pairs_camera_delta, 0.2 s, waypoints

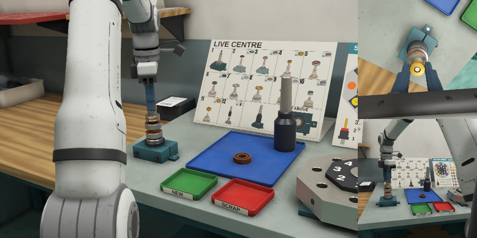R -75 -39 1038, 6 94 32, 2 32 -95, 26. Base. Camera 446, -6 -94 -32

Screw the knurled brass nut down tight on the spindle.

position x=+2 y=-1 z=+0 rotation rx=+1.7 ry=+27.1 rz=+8.8 grip=-26 | base forward=+0 left=+0 turn_left=+0.0
